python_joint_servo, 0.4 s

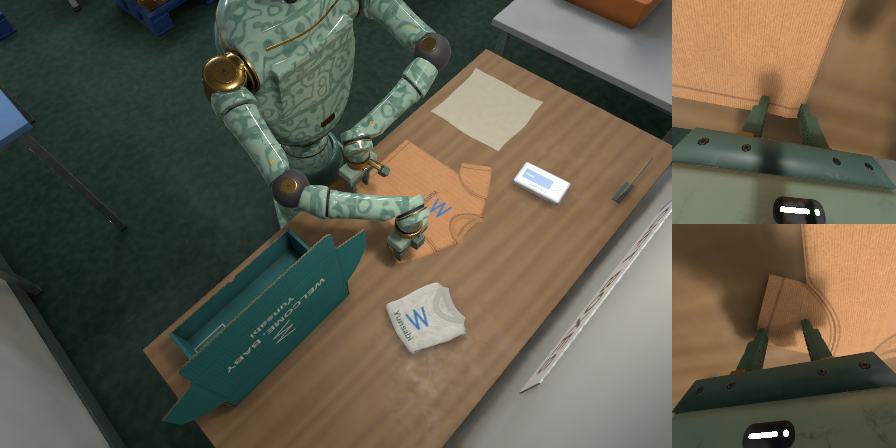R joints 76 17 -75 58 98 -102 -109, 600 -147 15, 1 -1 -100, 0 100 -1, 48. L joints 96 -6 -116 94 106 -76 122, 359 -79 15, 0 -1 -100, -1 -100 1, 41. Torso joints 297. Base. Camera 898 -588 1128, -39 29 -87, 71 70 -9
right.servo_j([1.318, 0.297, -1.307, 1.017, 1.711, -1.780, -1.901])
right.gripper.move(0.048)
left.servo_j([1.676, -0.103, -2.018, 1.638, 1.855, -1.328, 2.135])
left.gripper.move(0.041)
torso.move(0.297)
base.move(0.000, 0.000, 0.000)

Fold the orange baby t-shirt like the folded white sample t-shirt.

right.servo_j([1.315, 0.290, -1.307, 1.000, 1.705, -1.773, -1.913])
left.servo_j([1.669, -0.107, -2.021, 1.628, 1.852, -1.326, 2.129])
left.gripper.move(0.044)
